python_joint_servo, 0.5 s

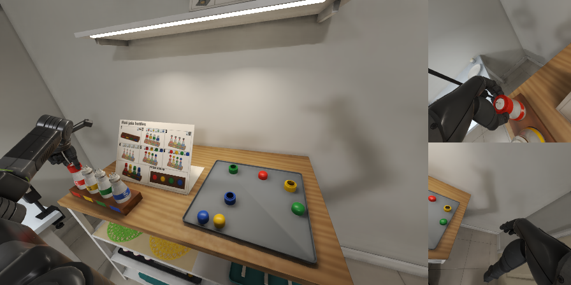R joints 123 35 -60 97 83 -115 58, 447 -157 408, 0 0 -100, 100 0 0, 96, tips 15 -12 123, 21 106 124, 4 106 125, -13 107 122, -28 104 102. L joints 102 107 -77 61 49 -84 54, 132 879 149, 0 0 -100, 26 -97 0, 37, tips 15 -20 124, 24 -72 125, 7 -72 125, -10 -42 56, -22 -42 51. Torso joints 219. Base. Camera 121 62 512, 65 58 -49, 63 -77 -7
right.servo_j([2.142, 0.614, -1.040, 1.693, 1.456, -2.003, 1.014])
right.gripper.move(0.096)
right.move_thumb(0.015, -0.012, 0.123)
right.move_index(0.021, 0.106, 0.124)
right.move_middle(0.004, 0.106, 0.125)
right.move_ring(-0.013, 0.107, 0.122)
right.move_little(-0.028, 0.104, 0.102)
left.servo_j([1.776, 1.876, -1.338, 1.067, 0.855, -1.465, 0.949])
left.gripper.move(0.037)
left.move_thumb(0.015, -0.020, 0.124)
left.move_index(0.024, -0.072, 0.125)
left.move_middle(0.007, -0.072, 0.125)
left.move_ring(-0.010, -0.042, 0.056)
left.move_little(-0.022, -0.042, 0.051)
torso.move(0.219)
base.move(0.000, 0.000, 0.000)

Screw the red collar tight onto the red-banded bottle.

right.servo_j([2.142, 0.615, -1.040, 1.694, 1.456, -2.003, 1.015])
left.servo_j([1.701, 1.594, -1.244, 0.669, 0.637, -1.741, 1.443])
left.gripper.move(0.022)
left.move_thumb(0.019, -0.053, 0.113)
left.move_index(0.022, -0.054, 0.120)
left.move_middle(0.006, -0.057, 0.119)
left.move_ring(-0.010, -0.042, 0.057)
left.move_little(-0.021, -0.041, 0.051)
